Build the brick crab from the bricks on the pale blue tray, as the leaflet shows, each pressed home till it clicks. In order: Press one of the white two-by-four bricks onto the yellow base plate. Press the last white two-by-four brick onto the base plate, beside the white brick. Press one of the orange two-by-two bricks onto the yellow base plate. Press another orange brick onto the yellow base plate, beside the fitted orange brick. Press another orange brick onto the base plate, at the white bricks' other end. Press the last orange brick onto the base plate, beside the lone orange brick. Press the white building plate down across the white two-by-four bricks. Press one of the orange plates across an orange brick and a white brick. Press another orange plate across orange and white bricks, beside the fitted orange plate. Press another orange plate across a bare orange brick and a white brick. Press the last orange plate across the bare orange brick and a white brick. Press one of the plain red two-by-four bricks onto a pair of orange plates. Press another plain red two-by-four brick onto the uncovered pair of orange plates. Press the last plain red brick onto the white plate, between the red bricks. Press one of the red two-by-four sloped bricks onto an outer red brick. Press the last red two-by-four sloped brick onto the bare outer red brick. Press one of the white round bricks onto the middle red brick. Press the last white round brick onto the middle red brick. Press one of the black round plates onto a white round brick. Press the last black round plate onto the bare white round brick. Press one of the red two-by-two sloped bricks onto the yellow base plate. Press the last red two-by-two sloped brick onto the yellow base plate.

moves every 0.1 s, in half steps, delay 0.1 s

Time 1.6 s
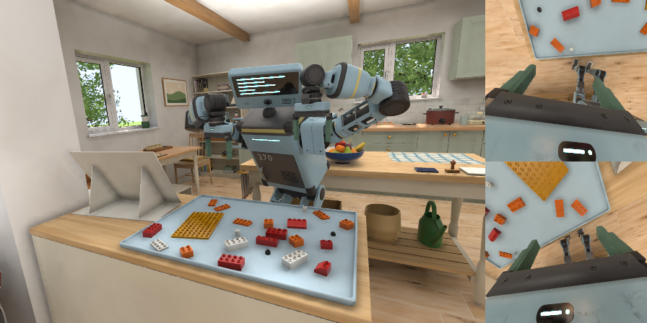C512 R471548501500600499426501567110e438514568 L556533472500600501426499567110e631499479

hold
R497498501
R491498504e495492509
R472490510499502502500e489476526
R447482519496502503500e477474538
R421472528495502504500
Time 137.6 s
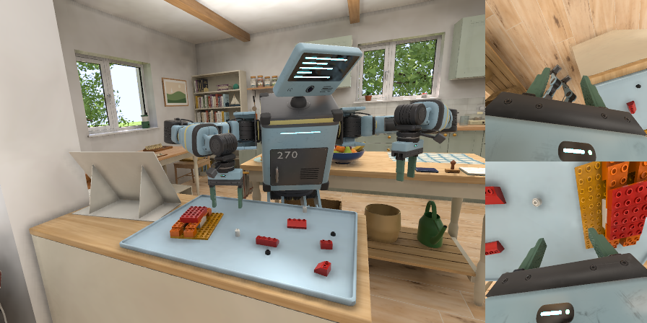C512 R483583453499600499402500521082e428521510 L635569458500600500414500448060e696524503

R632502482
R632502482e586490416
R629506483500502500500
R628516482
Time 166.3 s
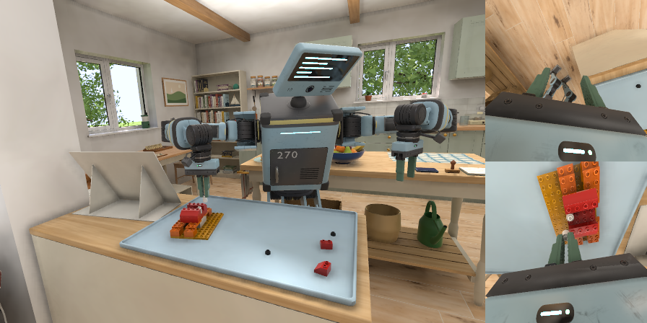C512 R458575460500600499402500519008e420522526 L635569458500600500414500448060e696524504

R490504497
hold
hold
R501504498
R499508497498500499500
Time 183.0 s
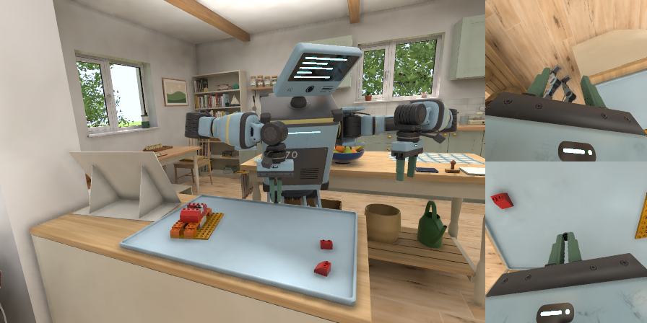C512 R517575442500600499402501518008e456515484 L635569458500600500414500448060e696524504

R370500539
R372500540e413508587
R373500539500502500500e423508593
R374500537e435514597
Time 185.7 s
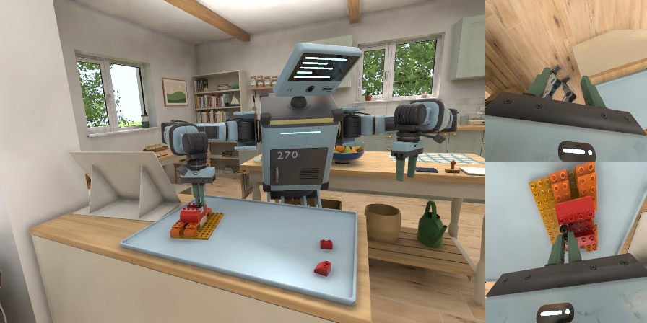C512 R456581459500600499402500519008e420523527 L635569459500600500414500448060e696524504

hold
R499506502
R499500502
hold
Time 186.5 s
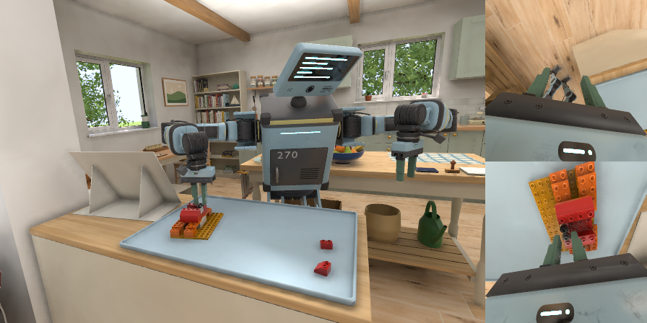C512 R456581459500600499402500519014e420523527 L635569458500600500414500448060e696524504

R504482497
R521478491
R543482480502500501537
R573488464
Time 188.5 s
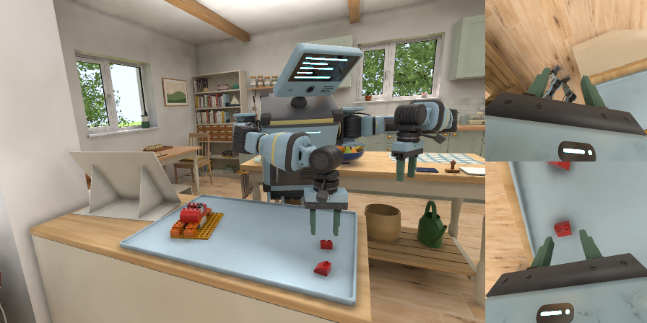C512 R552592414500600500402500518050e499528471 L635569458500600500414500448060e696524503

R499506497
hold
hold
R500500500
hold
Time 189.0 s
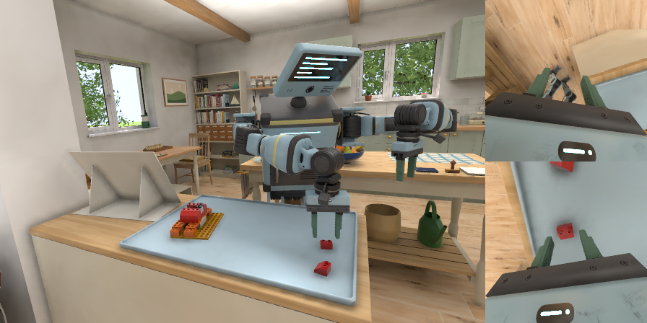C512 R552593414501600500402501518050e501529471 L635569458500600500414500448060e696524503

R500506500
R500516500
R500524500500502500500
R500526500
R500520500500500500492
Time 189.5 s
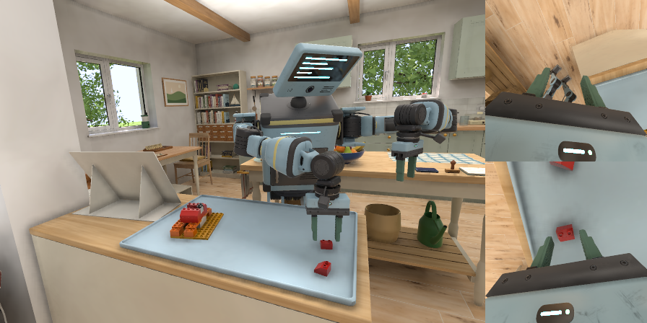C512 R552596414501600500402501518050e501531471 L635569458500600500414500448060e696524503

R500512500
R500504500500500500460
R500502500500500500460
R500500500500500500469
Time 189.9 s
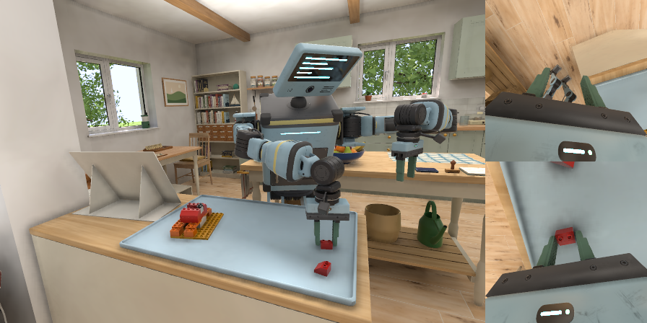C512 R552599414501600500402501518031e502533471 L635569458500600500414500448060e696524503

hold
R498494499
R497484501
R483472507
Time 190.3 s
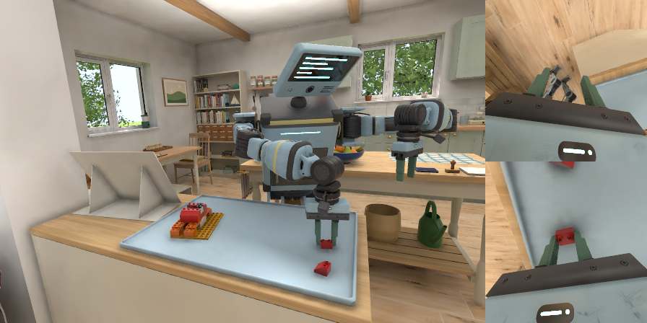C512 R552598413501600500402501518031e501532471 L635569458500600500414500448060e696524503

R458466516
R428472525
R400486535
R383498541e374482528
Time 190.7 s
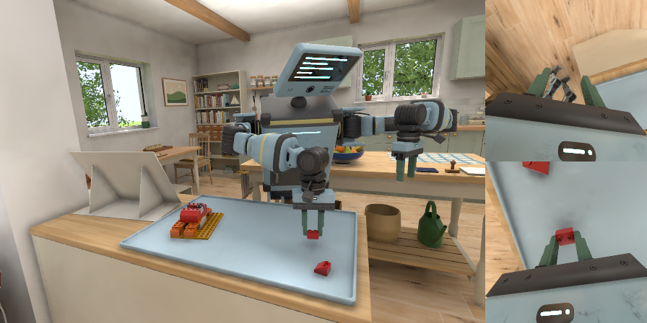C512 R541592417501600499402501518031e489528471 L635569458500600500414500448060e696524503

R376502545
R375502547502502501500
R373502546
R373500546
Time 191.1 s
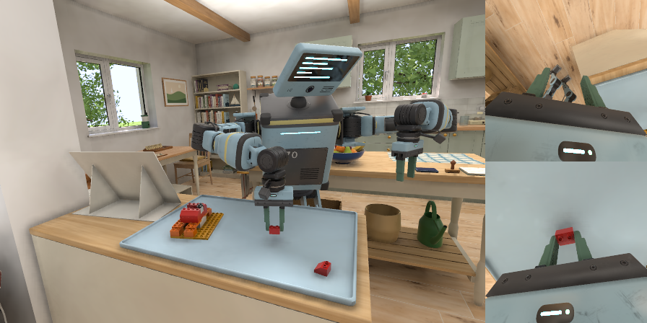C512 R514592427500600499402501519031e462525479 L635569458500600500414500448060e696524504

R373500546e404494569
R373500546e413494574
R374500544e418500581
R383504541e432504577
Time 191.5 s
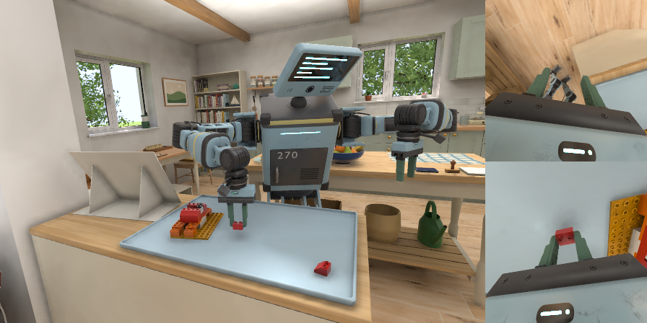C512 R486592437500600499402500519031e441524494 L635569458500600500414500448060e696524504

R396508537e449502566
R424508527e464506551
R456510515e479508530
R480510508502502501500e491506513
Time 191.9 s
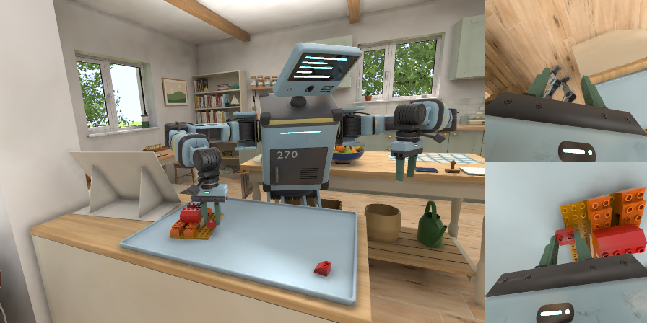C512 R466594444500600499402500519031e428525509 L635569459500600500414500448060e696524504

Re498498504
hold
hold
hold
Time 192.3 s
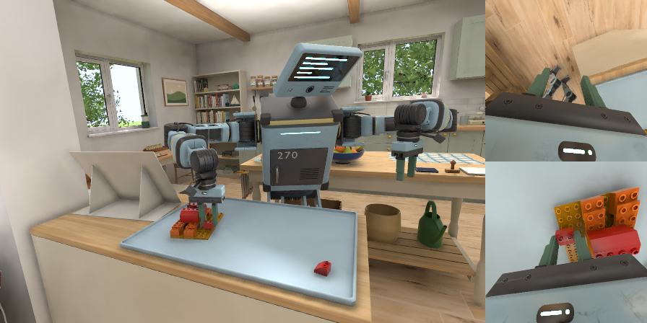C512 R465594444500600499402500520031e427525510 L635569458500600500414500448060e696524503

hold
R498500499
R494502499501500498500
R493504496
R496506495
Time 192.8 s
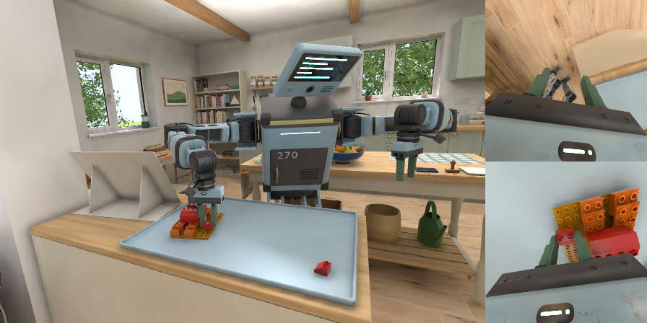C512 R464595444500600500402500520031e427525511 L635569458500600500414500448060e696524503

R497508496
R496510495
R496508498
R497502501
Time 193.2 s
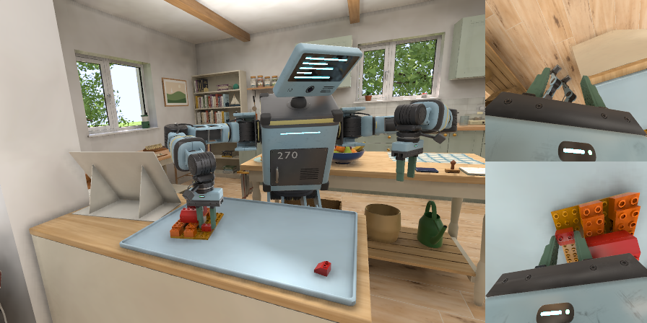C512 R463596443500600500402500520031e428526510 L635569458500600500414500448060e696524503

R500500500
R503502499
R503504499
R503510499
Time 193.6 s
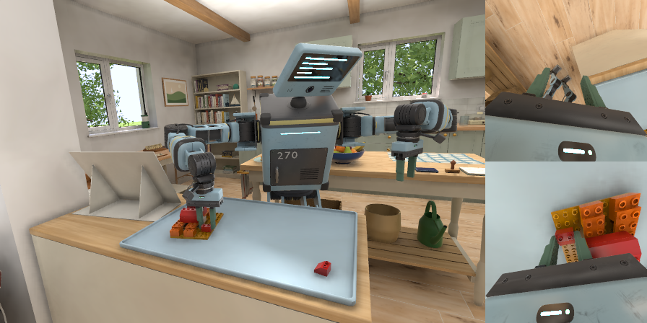C512 R463597443500600500402500520031e428526510 L635569459500600500414500449060e696524503

R500516500
R500522500
R500520500
hold
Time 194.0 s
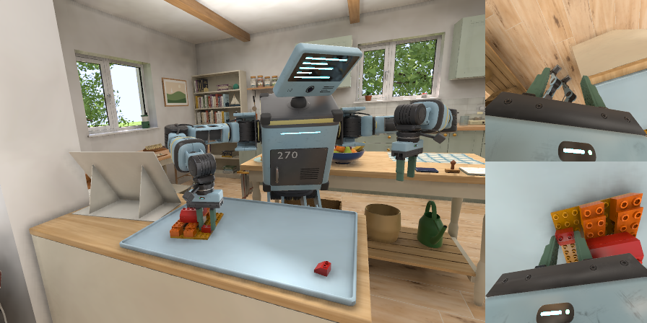C512 R463598443500600500402500520031e428527510 L635569459500600500414500449060e696524503

hold
R502512501
R502506501
R503504499
R503502499500500500515
R503502499500500500504
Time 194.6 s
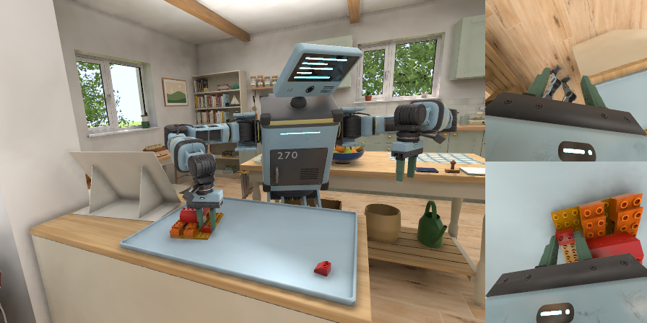C512 R463598443500600500402500520031e428527510 L635569458500600500414500448060e696525503

R503498499
R500488500
R500474500
R500452500
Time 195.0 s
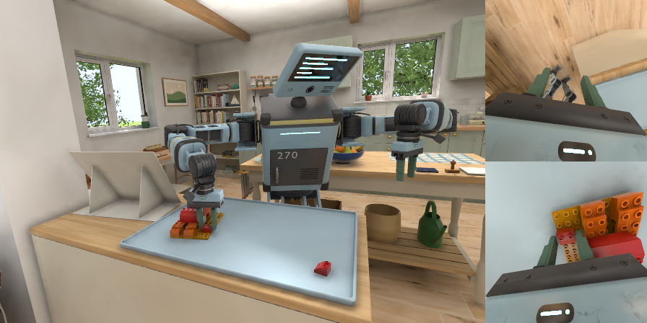C512 R463596443500600500402500520035e428526510 L635569458500600500414500448060e696524503

R500432500
R501424498500502500500e501466503
R502424496500506500500
R505424487500524500500
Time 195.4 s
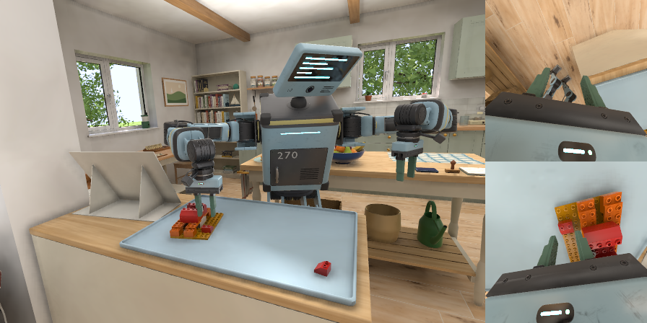C512 R463584443500600499402500520035e427522511 L635569458500600500414500448060e696524503

R509432480502546501515
R513452468502568501500
R517476459500584500500
R519492456500594500500e531484464
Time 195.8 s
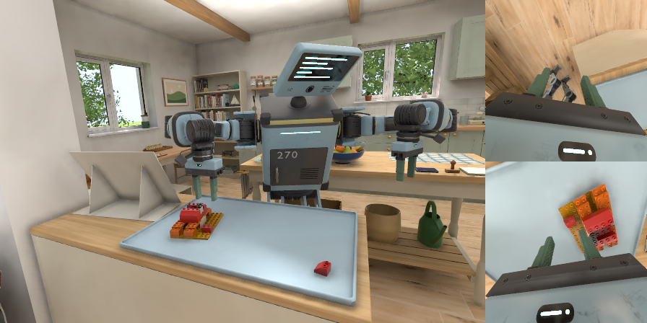C512 R465569439500600500414500551050e430516508 L635569459500600500414500448060e696524504

R519498456499596502500
R517498455499596502500
R519500456499598502500
R519502456500598500500
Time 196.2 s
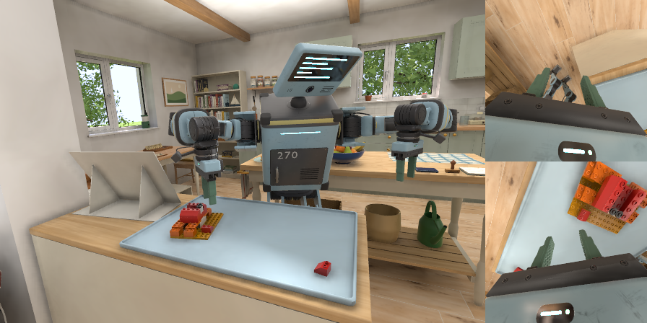C512 R469568429500600500468500595050e437514499 L635569458500600500414500448060e696524503

R519502456500598500500
R517500455499598502500e540494467
R518500458499594502500e542488468
R516504461497584501500e536498471
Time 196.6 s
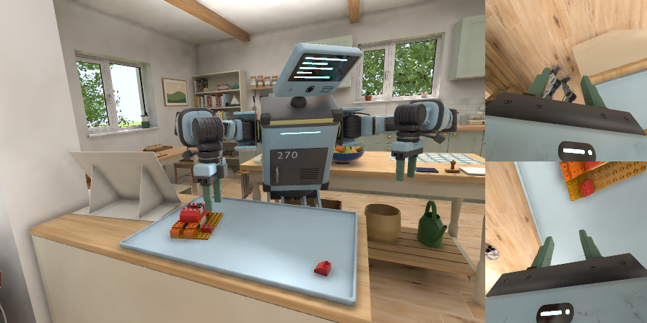C512 R473568419500600501541499591050e446514491 L635569458500600500414500448060e696524503

R513508466497570501500e531506476
R509512480499546502500e522504485
R503506490500524500500
R502502496
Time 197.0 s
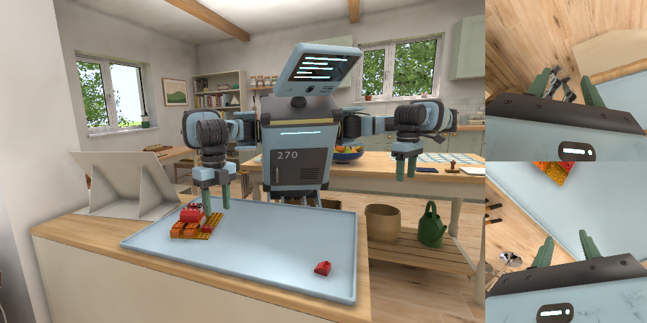C512 R477570412500600500581500559050e453514486 L635569458500600500414500448060e696524503

hold
hold
hold
B500501504
B502503516
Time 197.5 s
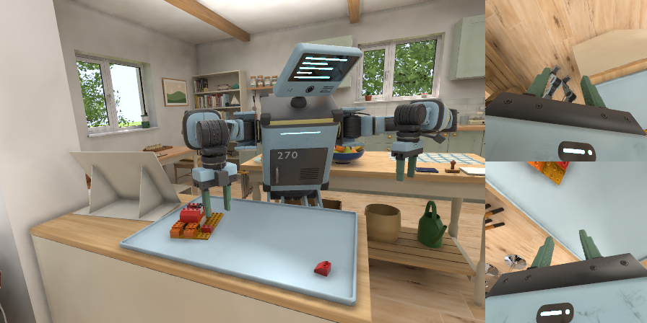C512 R477570412500600500583500556050e454514486 L635569458500600500414500449060e696524503

B504506533
B505509549
B506511560
B506512565
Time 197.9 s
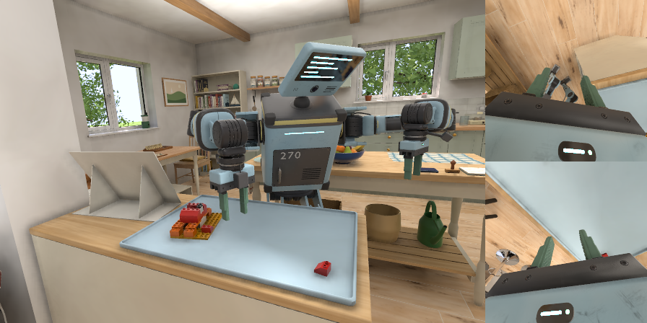C512 R493570403501600500577499564050e463514475 L646569464500600500419500441060e704524514

B506511563
B506510557
B505508546
B503506531
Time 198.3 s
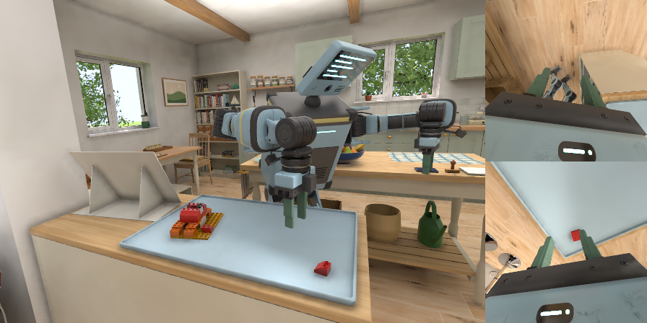C512 R530570390500600500564500577050e487514455 L669569479500600500432500427060e716524539

B501503514
hold
hold
hold
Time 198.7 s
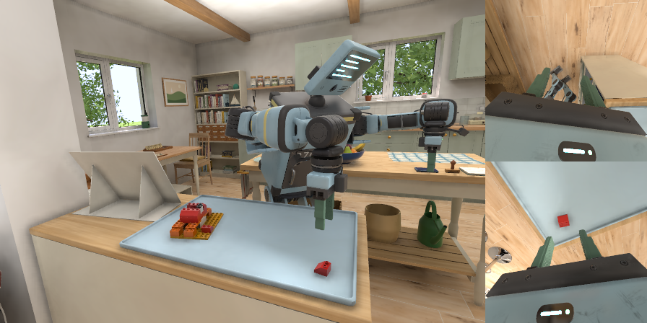C512 R542570388500600500559500581050e496514450 L676569484500600500436500423060e719524547

hold
hold
hold
hold
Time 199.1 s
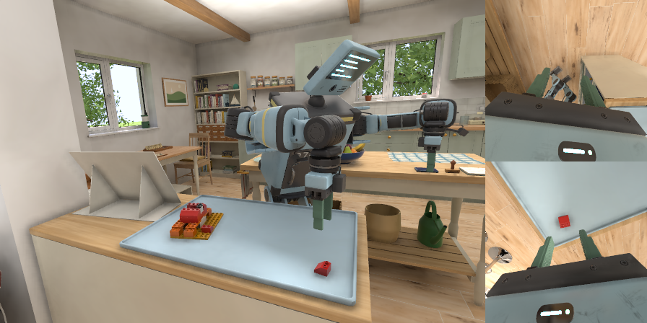C512 R542570388500600500559500580050e495514450 L676569484500600500436500423060e719524547

R500496500
R500490500
R500492496
R498502490498500499500
R499526493
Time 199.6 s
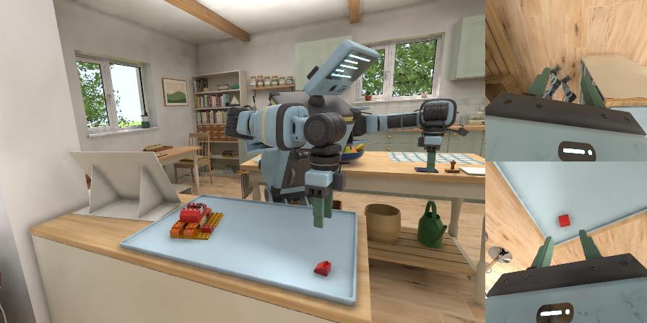C512 R542569388500600500559500580050e496513450 L676569484500600500436500423060e719524547

R499550497
R498564499
R500570500
R500570500
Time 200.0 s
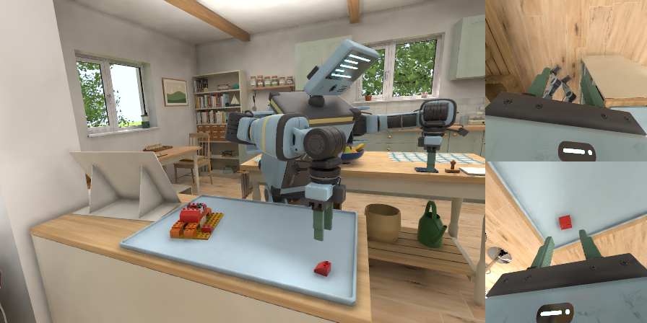C512 R541578387501600500559500580050e496518449 L676569484500600500436500423060e719524547

R500566500
R500548500
R500530500
R500512500
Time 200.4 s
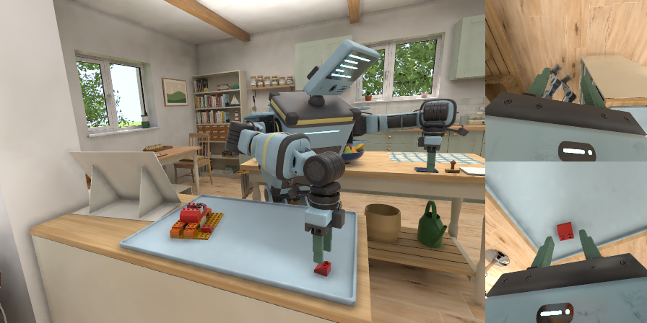C512 R541592387501600500559500580050e496524448 L676569484500600500436500423060e719524547

hold
hold
R501512498
R501524498
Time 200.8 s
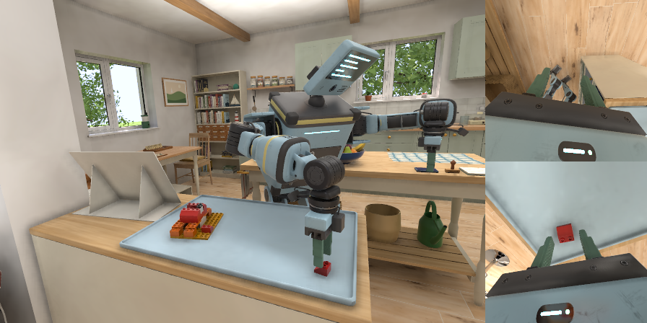C512 R541593387501600499559500580050e496525448 L676569484500600500436500423060e719524547

R501526498
R501522498498500499492
R500516500
R500508500500500500460
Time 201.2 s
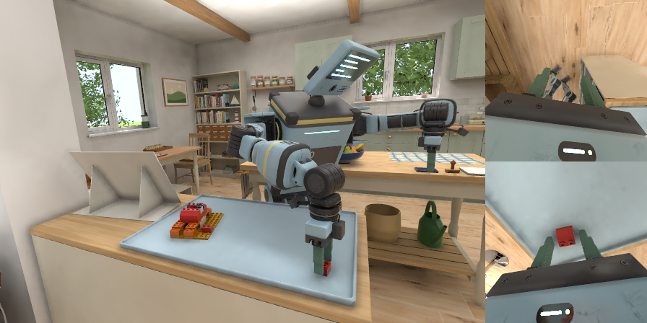C512 R542598386501600499559500580050e497528448 L676569484500600500436500423060e719524547

R500502500500500500460
R500500500500500500460
R500500500499500502469
R500498500
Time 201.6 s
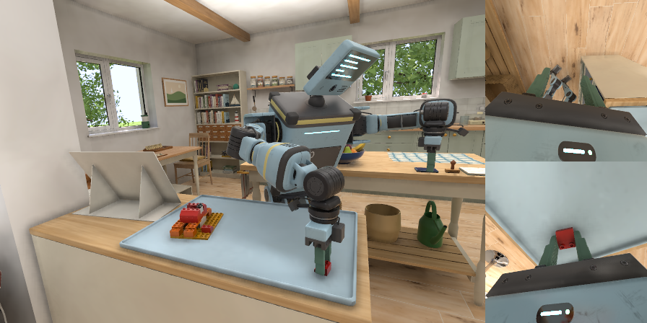C512 R542599386501600499559500580031e497528448 L676569484500600500436500423060e719524547

R499488502500498500500
R494476506500496500500
R481466524500484500500
R460464545503468499500e434468521
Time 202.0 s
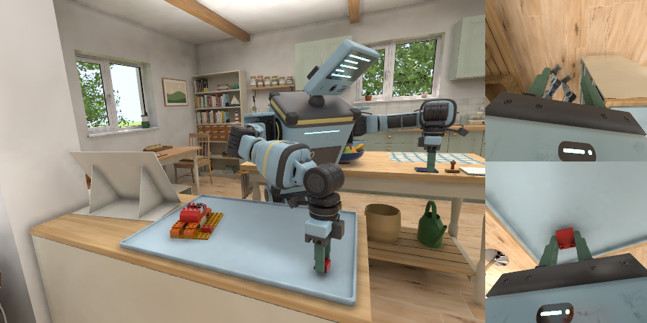C512 R541597387500600499558501581031e496527448 L676569484500600500436500423060e719524547

R438476569503452499500
R422492590503438499500
R415498600503430499500
R413500603502428501500
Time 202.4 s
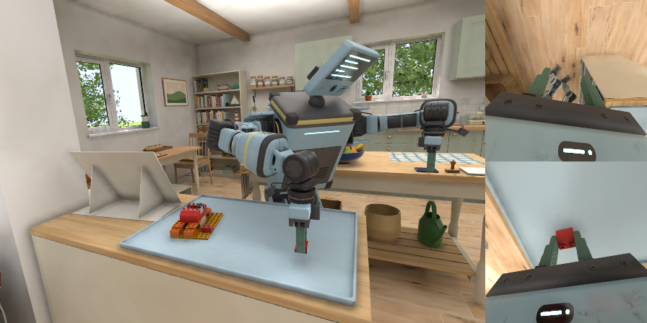C512 R527592403501600499521501598031e470522460 L676569484500600500436500423060e719525547

R412500605502428501500
R412500605504428500500e404508591
R413500603504428500500e414512597
R413502603502428501500e419522609
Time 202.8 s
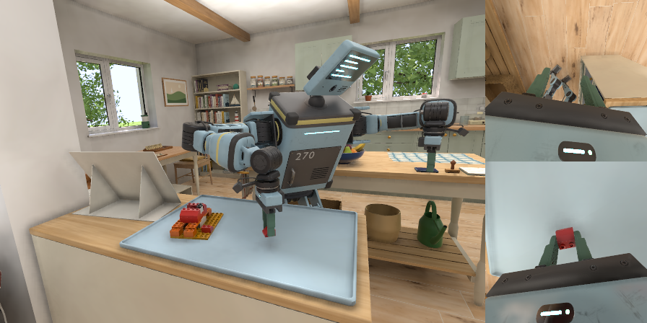C512 R510591423501600499474501597031e453523474 L676569484500600500436500423060e719524547

R411502602502428501500
R412500600502428501500
R412500600502426501500
R414502601500428500500
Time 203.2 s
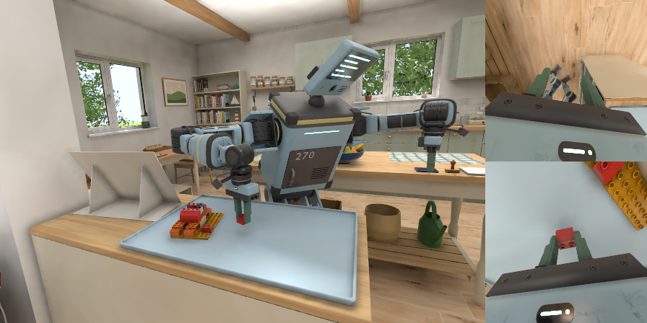C512 R491591445500600499428500569031e437530500 L676569484500600500436500423060e719525547

R421506592500436500500e482542640
R434508576502446501500
R457510550502464501500
R477508526502482501500
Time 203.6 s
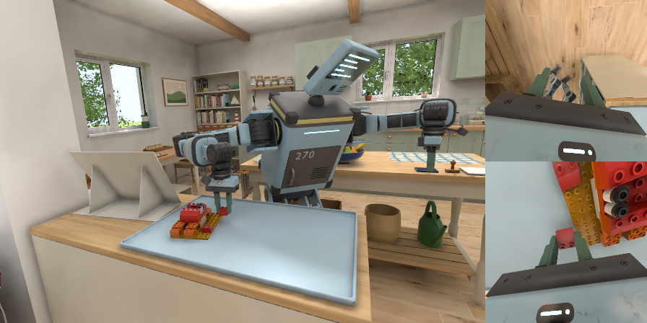C512 R474592464500600499404500528031e432538529 L675569484500600500436500423060e719524547

R491504509502492501500
hold
hold
R491504500
